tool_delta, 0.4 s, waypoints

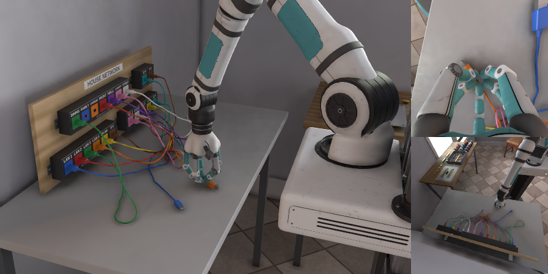R 12 682 1204, 5 100 -4, -74 6 67, 16, tips 0 -15 142, 15 -5 144, 9 13 144, -10 13 144, -14 -4 143. Base. Camera 707, 1 41 91, 100 -3 0

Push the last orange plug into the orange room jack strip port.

R513499503500500500515t500491505i509498503m504506503r497505503l489496505
